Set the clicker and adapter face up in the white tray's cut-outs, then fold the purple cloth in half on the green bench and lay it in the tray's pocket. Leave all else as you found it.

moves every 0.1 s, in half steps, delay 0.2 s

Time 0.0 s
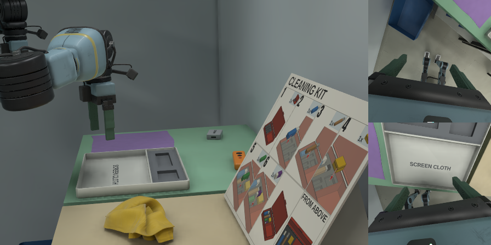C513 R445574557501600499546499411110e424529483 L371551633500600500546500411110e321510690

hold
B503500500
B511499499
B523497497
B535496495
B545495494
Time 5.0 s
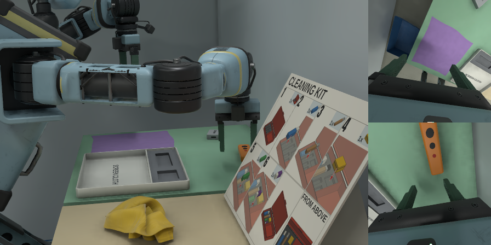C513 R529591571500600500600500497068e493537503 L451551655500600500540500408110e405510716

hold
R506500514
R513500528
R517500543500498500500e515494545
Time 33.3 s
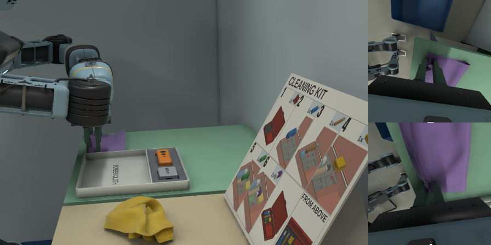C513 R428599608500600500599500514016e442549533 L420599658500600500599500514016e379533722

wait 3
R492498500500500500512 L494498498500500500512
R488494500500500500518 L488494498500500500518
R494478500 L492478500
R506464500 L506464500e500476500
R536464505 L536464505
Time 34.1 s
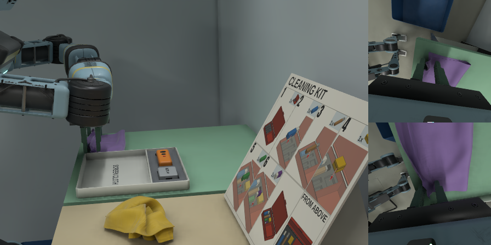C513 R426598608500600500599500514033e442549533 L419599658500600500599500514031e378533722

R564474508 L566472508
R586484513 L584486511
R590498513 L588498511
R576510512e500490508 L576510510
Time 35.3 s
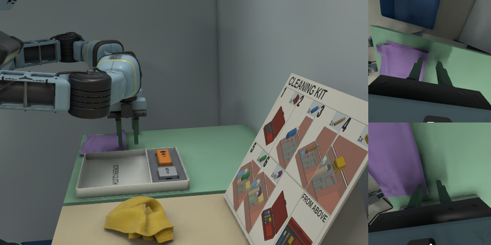C513 R453595612500600500599500514034e443545536 L445596662500600500599500514034e390531714

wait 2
R488502500500500500508 L488502498502500500497
R476504499 L478504495
R474510497 L478508495
R480514497 L484514497
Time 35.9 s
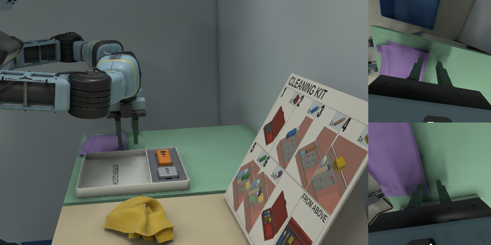C513 R452595612500600500599500514035e443545535 L444596661500600500599500514031e390531714

R490518500 L492518498
R498516500 L498516500
R500510500 L500508500
hold
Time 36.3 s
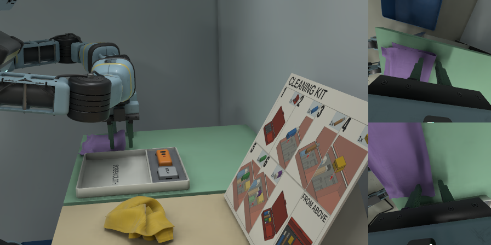C513 R448598612500600500599500514042e442547535 L441599661500600501599500514031e388532715

hold
R502500502500498500494 L502500500498500500496
R506500502500500500488 L504500500498500500491
R508500500500500500500 L506500500
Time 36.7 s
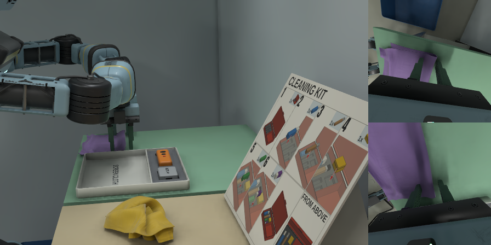C513 R448599612500600500599500514042e442548535 L441600661500600500599500514031e388533716

R506500500500500500494 L506500500500500500496
R506500500 L504500500
R506500502500500500494 L504500500500500500495
R506500502 L504500500
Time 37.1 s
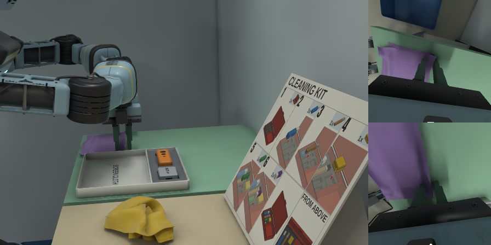C513 R449600612500600500599500514024e442547535 L442600661500600500599500514018e389533715

R506500500500500500494 L504500502500500500496
R506500500 L504500502
R506500500500500500496 L504500500500500500497
R506500500 L504500500
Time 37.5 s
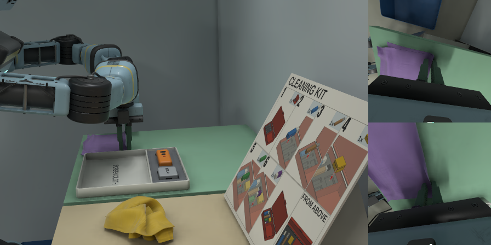C513 R450599612500600500599500514012e442547535 L443600661500600500599500514009e389533715

R506500500500500500495 L504500500500500500495
R506500502 L504500500
R506502500 L504502500
R504502500
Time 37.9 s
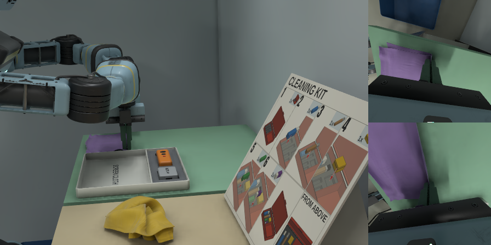C513 R452599612500600500599500514002e442547536 L444600661500600500599500514002e389533715

L502500502
hold
hold
R504494500 L504494500
R510488500 L510486500
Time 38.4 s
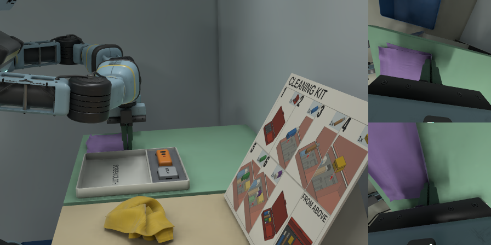C513 R452599612500600500599500514002e442547536 L444600661500600500599500514002e390533714

R514488502 L516486501
R518492505 L520492503e510486490
R518494505 L520496503e510488490
R516496503 L518498503e508496492
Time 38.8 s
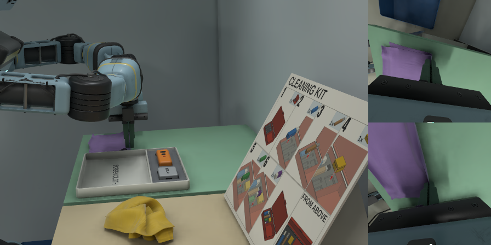C513 R454597613500600500599500514002e442546537 L446597661500600500599500514002e391531713

L510500502e504502496
Le502500498
R500500500
hold
